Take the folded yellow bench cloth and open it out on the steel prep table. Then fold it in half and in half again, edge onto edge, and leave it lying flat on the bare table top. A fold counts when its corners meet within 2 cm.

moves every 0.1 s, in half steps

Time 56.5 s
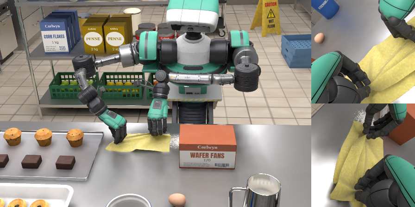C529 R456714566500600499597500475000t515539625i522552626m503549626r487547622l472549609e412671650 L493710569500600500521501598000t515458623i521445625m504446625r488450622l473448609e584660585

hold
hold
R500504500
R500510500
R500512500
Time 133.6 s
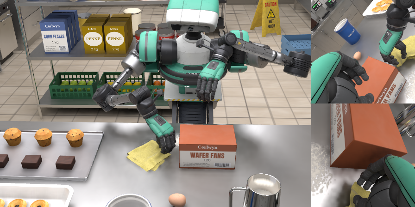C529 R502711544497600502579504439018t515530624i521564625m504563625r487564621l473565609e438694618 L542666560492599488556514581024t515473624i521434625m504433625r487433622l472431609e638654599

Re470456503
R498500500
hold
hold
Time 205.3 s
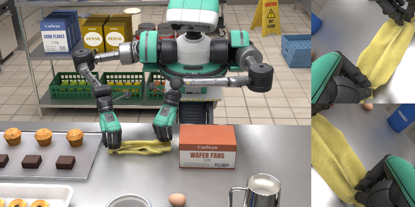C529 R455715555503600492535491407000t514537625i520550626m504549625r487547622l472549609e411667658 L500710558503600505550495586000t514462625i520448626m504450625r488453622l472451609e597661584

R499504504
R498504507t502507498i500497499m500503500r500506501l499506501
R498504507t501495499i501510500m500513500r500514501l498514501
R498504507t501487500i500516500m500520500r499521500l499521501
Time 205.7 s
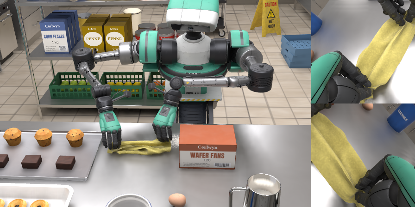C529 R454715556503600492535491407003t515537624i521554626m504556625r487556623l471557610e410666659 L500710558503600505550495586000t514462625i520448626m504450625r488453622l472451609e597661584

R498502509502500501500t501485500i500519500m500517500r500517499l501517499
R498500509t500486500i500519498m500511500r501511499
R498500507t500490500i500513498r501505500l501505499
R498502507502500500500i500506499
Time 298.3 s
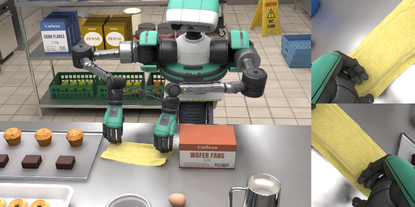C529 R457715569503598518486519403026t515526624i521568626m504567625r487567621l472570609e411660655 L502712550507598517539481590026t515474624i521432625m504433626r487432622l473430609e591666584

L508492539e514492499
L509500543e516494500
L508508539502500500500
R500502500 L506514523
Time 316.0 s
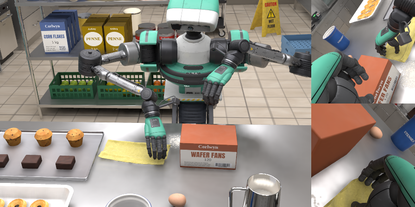C529 R498715540503599485518485403042t514517625i521574625m504574625r487575622l472576610e425655622 L548671562490599491572514568026t515474624i521433625m504432625r487432622l473430609e646658606

R501510494509500502500t501490499
R500512492511500501500
R500510492511500501500t501495500
R501510494511500503500t501504500i500499500m500499499r500496500l500497500
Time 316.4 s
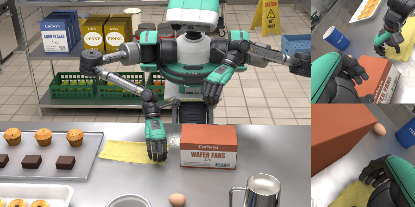C529 R498715539502600493519493402050t514510624i521575625m504576625r487576622l472578610e427654619 L548671562490599491572514568026t515474624i521433625m504432625r487432622l473430609e646658606

R501510494511500503500t501512500i500497500m500498499r500494500l500495500
R499510496511500501500t501517499i500495499m500497499
R499508496509500502500
R499508496507500502500t501510499i500496500m500497500r500497500l500497500
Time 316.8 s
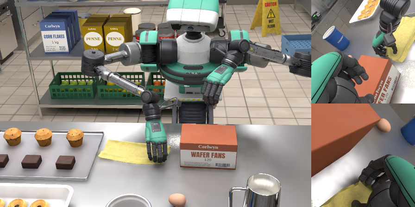C529 R498716538500600501519501402034t515523623i521571624m504573624r488571622l472573610e430653616 L548671562490599490572514568026t515474624i521433625m504432625r487432622l473430609e646658606

R500508500t500503500m500497501r500497500l500496500
Rt500499501r500496500
R499510502m500498501r500497500l501496500
Rm500498500r500497500
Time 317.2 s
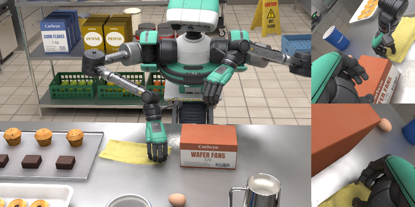C529 R498716538499600501519501402029t515525624i521569625m504569625r488566622l472568610e430653616 L548671562490599490572514568026t515474624i521433625m504432625r487432622l473430609e646658606

Rt500499500r500497500l500497500
Ri500505501m500504500r500503500l500504500
Ri499505501m500505501r501505501
Rl500505500
Ri500505501m500505501r501505501l500505500
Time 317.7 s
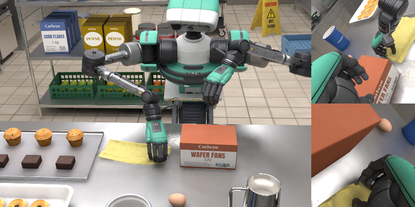C529 R499716538499600501519501402031t515525624i520570625m504572625r488569623l473571610e430653616 L548671562490599490572514568026t515474624i521433625m504432625r487432622l473430609e646658606

Ri500505501m500505501r500505501l501505500
Ri500505501m500505501r500505501l501505500
R498510500m500505501r500505501l501505500
Ri500505501m500505501r500506501l501505499
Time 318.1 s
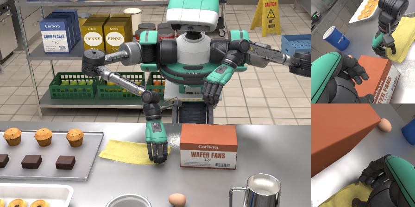C529 R499716538499600501519501402034t515524624i520571625m504575625r488575624l473577610e430653616 L548671562490599490572514568026t515474624i521433625m504432625r487432622l473430609e646658606

Ri500505501m500505501l501505499
Ri500505501m500505501r500505500l501504499
Ri500505501m500505501r500504500l501502500
Ri500505501m500505501r500504500
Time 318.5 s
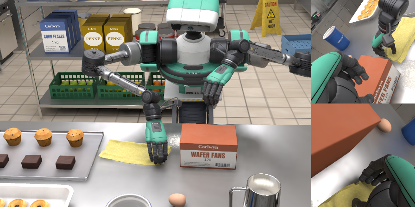C529 R499716538499600501519501402036t515524624i520573625m504578625r488581624l475582609e430653616 L548671562490599490572514568026t515474624i521433625m504432625r487432622l473430609e646658606

Ri500505501m500505501r500504500
Ri500505501m500505501l500501500
R498510500502500500500i501506501m500505501r500503499l500502500
R498510500500500498500m500505501r500503499
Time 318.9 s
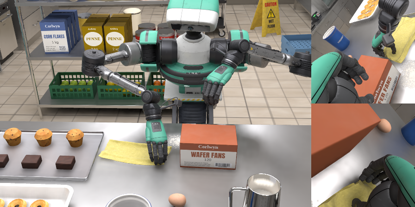C529 R498716538500600501519501402039t515524624i520575626m504581626r488585624l475583609e430653616 L548671562490599490572514568026t515474624i521433625m504432625r487432622l473430609e646658606

R499510502498500499500i501506500m500506500r500503499
R499510502496500499500i500506500r500504499l500502500
R500508502496500499500i500506500m500505500r499504499
Ri500506500m500506500r499504499e499494502
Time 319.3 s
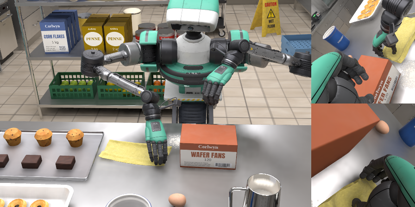C529 R498716538501600497519497402045t515524624i520582626m504587626r488590623l475586609e429654617 L548671562490599491572514568026t515474624i521433625m504432625r487432622l473430609e646658606

R498508500498500500500i500506500m500505500r499505499l499502500
Ri500506500m500505500r500505499
Ri500506500m500505500r500504499l499502500
Ri500506500l500503499
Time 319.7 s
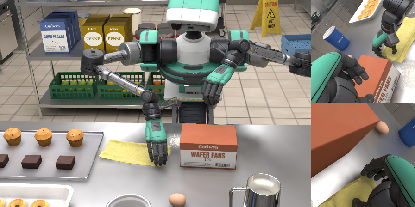C529 R498716538500600496519496402052t515525623i521589626m504593626r487595622l474588609e429653618 L548671562490599491572514568026t515474624i521433625m504432625r487432622l473430609e646658606

Ri500506499l500503499
R500508500m500506500r500502500l500503499
Ri500503500l500501500
Ri500501500m500506499
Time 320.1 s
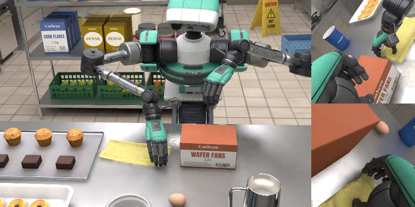C529 R498716538500600496519496402058t515524623i521595625m504599626r487597621l474592608e429653618 L548671562490599491572514568026t515474624i521433625m504432625r487432622l473430609e646658606

Rr500502500l500501500
Ri500502500l499502499
Ri500501500l499503499
Ri500501500l499504499
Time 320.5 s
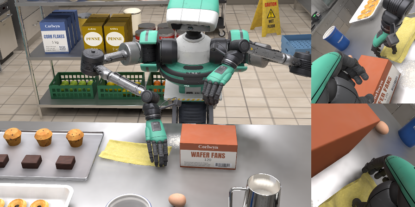C529 R498716538500600496519496402061t515524623i521597626m504602625r487599621l473593608e429653618 L548671562490599491572514568026t515474624i521433625m504432625r487432622l473430609e646658606

Ri500502500l500501500
Ri500502500l500502499
hold
Ri500503499
hold
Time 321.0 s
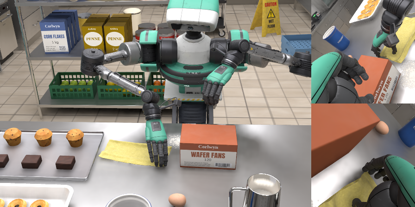C529 R499716538500600496519496402062t515524623i521600625m504602625r487599621l473595607e429653617 L548671562490599491572514568026t515474624i521433625m504432625r487432622l473430609e646658606

hold
R500496498
R499482496i500499500
R501466496
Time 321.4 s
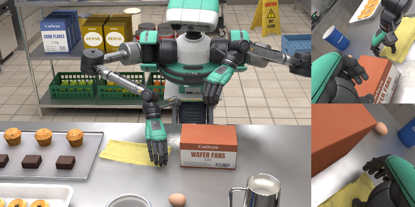C529 R498714538500600496519496402063t515524624i521601625m504602625r487599621l473595607e429652618 L548671561490599491572514568026t515474624i521433625m504432625r487432622l473430609e646658606

R500456500
R500468502i500499500
hold
Ri500499500
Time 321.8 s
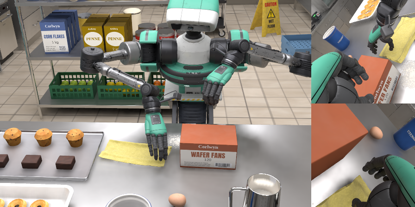C529 R498708538500600496519496402062t515524624i521600625m504602625r487599621l473595607e428651618 L548671562490599491572514568026t515474624i521433625m504432625r487432622l473430609e646658606

R500500500t500495501i500497501m500498501r500498500l500498501
R496498501500494500500t500499501i500492501m500493501r500493500l500493502
R489498505500486500500i500487500m500488500r500487500l500488502
R481498507502478500500t500501500m500489500r500487500l500489501
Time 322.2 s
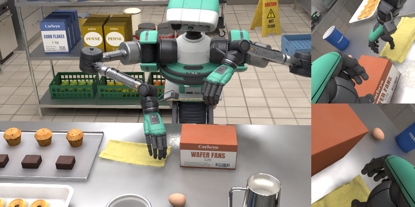C529 R497708538501600496526496403054t515523625i521589626m504593626r487590621l473585609e427651620 L548671561490599491572514568026t515474624i521433625m504432625r487432622l473430609e646658606

R477498508502470501500t500501500i500490500m500489500r500488500l499489500
R475496508502466501500i500489500m500488500r500488500l499488500
R473496509502466501500t500501500i500488500m500488500r500488500l500495500
R473496509502466500500i500488500m500488500r500489500l500495500
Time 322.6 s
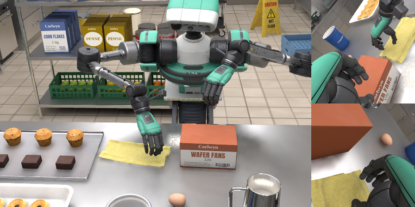C529 R492708540500600497546498411042t515523625i521578625m504581626r487577621l472574609e423652624 L548671561490599491572514568026t515474624i521433625m504432625r487432622l473430609e646658606

R473498509502464500500t500501500i500495500m500488500r500495500
R473496509502464501500i500495500m500494500r500497500
R475496508502464501500t500499500i500499500m500499500
R473496509502464501500t500505499i500496499m500500499
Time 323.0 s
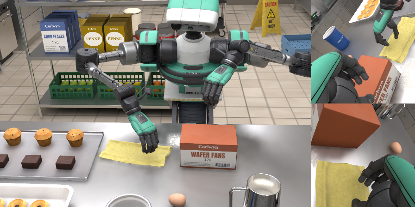C529 R486707542501600499569499428033t515524625i521571625m504572626r487570621l472572609e421655628 L548671561490599491572514568026t515474624i521433625m504432625r487432622l473430609e646658606

R473496509500464500500t500501500i501500500m500499500r500499500
R473496509500466500500t500505499i500498500m500497500e499500502
R473498509502466501500t500498500i500500501m500498500e501500498
R475496508502464501500
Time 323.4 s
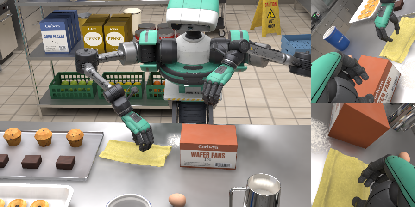C529 R480706544500600499586499448028t515526624i521569626m504570625r487570621l472572609e420656628 L548671562490599491572514568026t515474624i521433625m504432625r487432622l473430609e646658606

R475496508502464501500
R477496506502464500500
R479498507502466500500
R483510506502474501500
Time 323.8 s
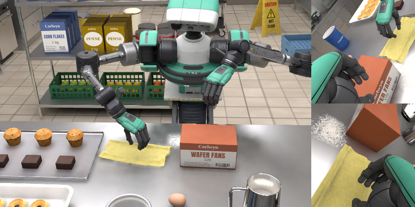C529 R475706545500600500596500471030t515524624i521569626m504569625r487570621l472572609e421658627 L548671561490599491572514568026t515474624i521433625m504432625r487432622l473430609e646658606

R486522503500486502500
R492522502
R497510503
hold
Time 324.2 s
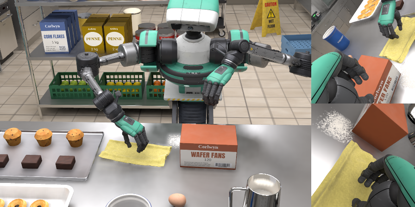C529 R474709546500600500597500475030t515524624i521569626m504569625r487570621l472572609e422659626 L548671561490599491572514568026t515474624i521433625m504432625r487432622l473430609e646658606

hold
R500500500
R500514500
R502532500
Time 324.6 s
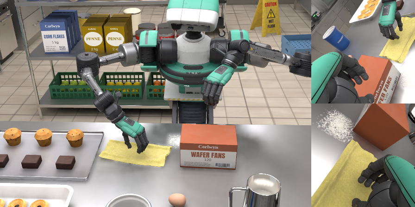C529 R474711546500600500597501475030t515524624i521569626m504569625r487570621l472572609e422659626 L548671561490599491572514568026t515474624i521433625m504432625r487432622l473430609e646658606

R502538500
R502530500
R500522500
R499520502
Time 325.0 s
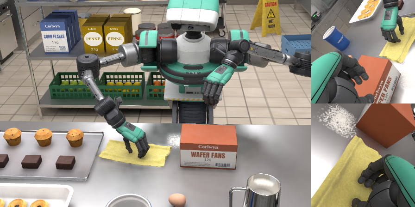C529 R475716546500600500597500475029t515524624i521568625m504568625r487570621l472572609e422661626 L548670562490599490572514568026t515474624i521433625m504432625r487432622l473430609e646658606

R499518502
R498514500
R496512501i501503500
Rm500502501
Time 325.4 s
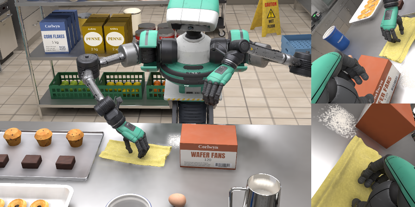C529 R475716546500600500597500475029t515524624i521568625m504568625r487570621l472572609e422662626 L548671562490599491572514568026t515474624i521433625m504432625r487432622l473430609e646658606

hold
R499510502t500500501
Ri500503501
Rm500502502
Rt500502500m500501501r500499500l500499500
R498512500t500506500i500497501m500496501r500495500l500495500
R498514500i500496500m500495500
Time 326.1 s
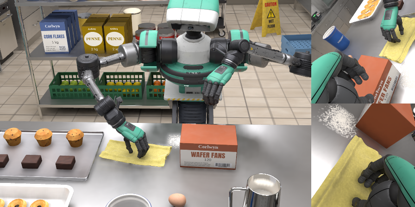C529 R475716546500600499597500475026t515527625i521568626m504567625r487567621l472570609e422662626 L548671562490599490572514568026t515474624i521433625m504432625r487432622l473430609e646658606

Rt500506500i500495500r500495500l500495500
Rt500505500i500494500m500495500r500495500l500495500
Rt500506499m500496500r500495500l500495500
Ri500495500m500496500r500495500l501495500
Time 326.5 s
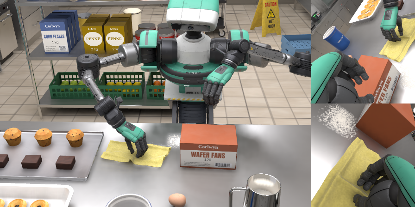C529 R475716546500600499597500475015t515532625i521562626m504562625r487562621l472564609e422662626 L548671562490599490572514568026t515474624i521433625m504432625r487432622l473430609e646658606

Rt500505500i500494500m500495500r500495500l501495500
Rr500495500l500495500
Rt500503500i500496500m500496500r500495500l500495500
Rt500505500i500495500m500496500r500495500l500495500
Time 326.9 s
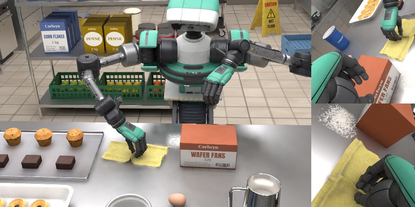C529 R475716546500600500597500475005t515536625i521556625m504556625r487555622l472557609e422662626 L548671562490599490572514568026t515474624i521433625m504432625r487432622l473430609e646658606

Rt500506500i500495500m500496500r500495500l500495500
Ri500494500m500496501r500495500l500495500
Rt500501499i500493499m500495500r500495500l500495500
Ri500493498m500495500r500496500l500495500
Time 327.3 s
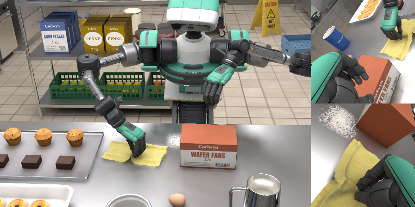C529 R475716546500600500597500475000t515537625i521552626m504552626r487549622l472551609e422662626 L549671562490599490572514568026t515474624i521433625m504432625r487432622l473430609e646658606

R499506502i500497499m500494500r500497500
R496492501t501508498i500496498m500500499
R496468501t501514497i499495498m500500499
R500446498t502518495i499492497m500499498
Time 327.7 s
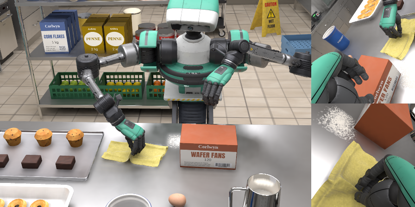C529 R474711546500600500597501475000t515538625i521552626m504552626r487547622l472549609e422661626 L548671561490599491572514568026t515474624i521433625m504432625r487432622l473430609e646658606

R502452500
hold
R500496502
hold
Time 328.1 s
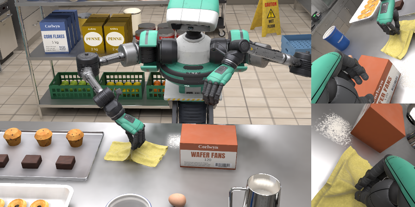C529 R474707546500600500597501475000t515539625i521552626m503551625r487547622l472549609e422659626 L548671561490599491572514568026t515474624i521433625m504432625r487432622l473430609e646658606

hold
R500512500
R500526500
R500530500
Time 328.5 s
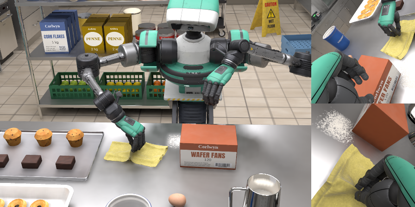C529 R474710546500600500597500475000t515539625i521552626m503551625r487547622l472549609e422660626 L548671561490599491572514568026t515474624i521433625m504432625r487432622l473430609e646658606

R500526500
R500520500
R500514500
hold
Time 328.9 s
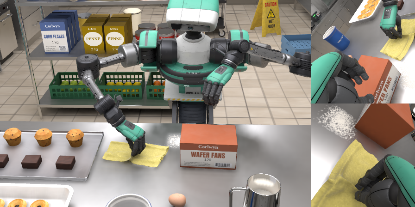C529 R474714546500600500597501475000t515539625i521552626m503551625r487547622l472549609e422662626 L548671561490599491572514568026t515474624i521433625m504432625r487432622l473430609e646658606

R500502502
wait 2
Ri499491497
Rt501508497i500496498m501502499r500505500l499505501
Rt500497499i500508500m500510500r500510500l499514501
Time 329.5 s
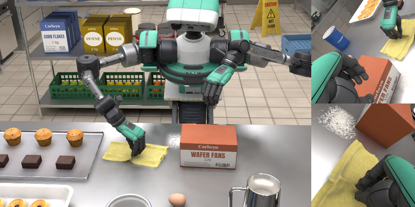C529 R474714546500600500597501475000t515539625i521552626m504551625r487547622l472549609e422662626 L548671561490599491572514568026t515474624i521433625m504432625r487432622l473430609e646658606

Rt500489499i500515499m500513499r499518500l500519500
Rt500487499i499516499m500514500r500515500
Rt500489500i500512499r501509500l501507499
Rt500495500i500504500m500504501r501505500l501504499
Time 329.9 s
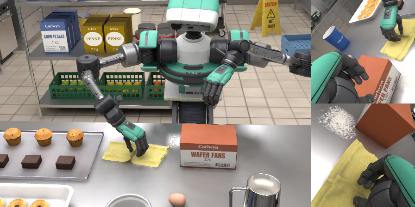C529 R474714546500600500597501475024t515527624i521567625m504566625r487565622l472568610e422662626 L548671561490599491572514568026t515474624i521433625m504432625r487432622l473430609e646658606

Rr500503500
hold
Rl500501500
R500498500
R500496500
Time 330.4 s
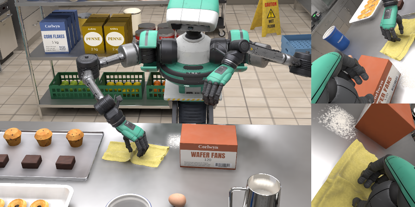C529 R474714546499600500597501475027t515526624i521567625m504567625r487568622l473570609e422662626 L548671561490599491572514568026t515474624i521433625m504432625r487432622l473430609e646658606

R500492500
R500482500e500488500
R500472500
R500460500
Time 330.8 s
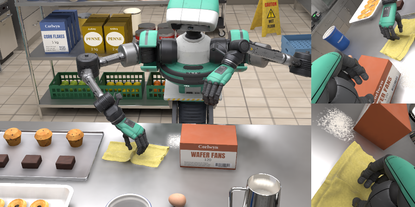C529 R474711546499600500597501475027t515526624i521567625m504567625r487568622l472570609e422660626 L548671561490599491572514568026t515474624i521433625m504432625r487432622l473430609e646658606

R500454500
R500466500
hold
hold
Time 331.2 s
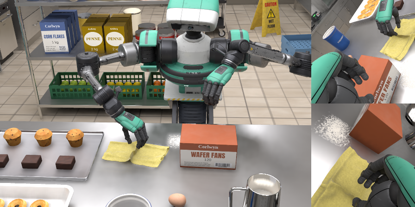C529 R474705546500600500597500475027t515526624i521567625m504567625r487568622l472570609e422658626 L548671561490599491572514568026t515474624i521433625m504432625r487432622l473430609e646658606

hold
R479490499499500496500
R456480496498500492500
R430474492498502490500
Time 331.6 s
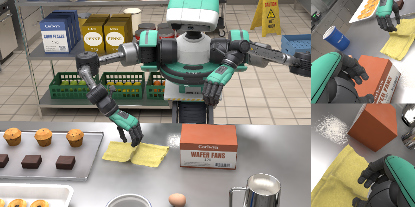C529 R468702545503600499597497475027t515526624i521567625m504567625r487568622l472570609e421659627 L548671561490599491572514568026t515474624i521433625m504432625r487432622l473430609e646658606

R413476490497504488500e490498517
R403482491496504484500e490500519
R401490491496504483500e494506510
R399496490496506483500e499508502
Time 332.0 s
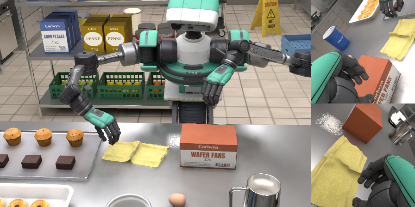C529 R448698543515599496595484472027t515526624i521567625m504567625r487568622l472570609e419659630 L548671561490599491572514568026t515474624i521433625m504432625r487432622l473430609e646658606

R403498491496506484500
R422498492497504488500
R445498495498502492500
R473498498
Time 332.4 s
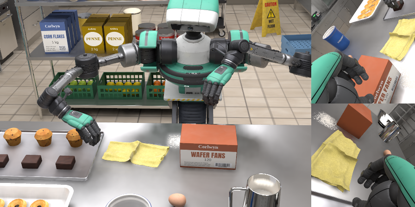C529 R433698541523597493592476470027t515526624i521567625m504567625r487568622l472570609e420661628 L548671561490599491572514568026t515474624i521433625m504432625r487432622l473430609e646658606

R492498500
hold
R500500500
R502500500500502500500
R512500499500508500500
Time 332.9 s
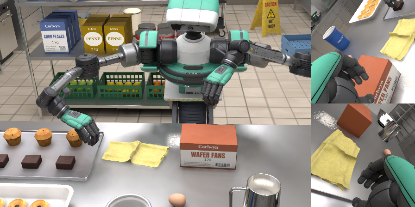C529 R433698541523597493592476469027t515526624i521567625m504567625r487568622l472570609e421661628 L548671561490599491572514568026t515474624i521433625m504432625r487432622l473430609e646658606

R527498500500516502500
R540498503503526505500
R550496502503534505500
R556496501503536503500
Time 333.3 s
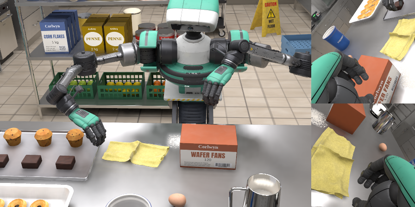C529 R440698541518598491586480453027t515526624i521567625m504567625r487568622l472570609e416661636 L548671561490599491572514568026t515474624i521433625m504432625r487432622l473430609e646658606

R556496501503536503500
R556498501503536505500
R556496501503536505500e493486520
R556494501503536503500
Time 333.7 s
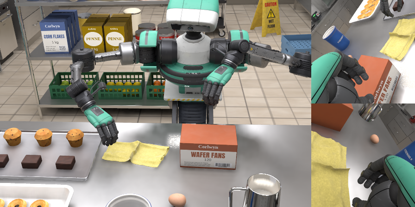C529 R452698541512599490571484431027t515526624i521567625m504567625r487568622l472570609e414659642 L548671561490599491572514568026t515474624i521433625m504432625r487432622l473430609e646658606

R556496501503536503500
R554498501503536505500
R553496499503536505500
R553496497503536503500
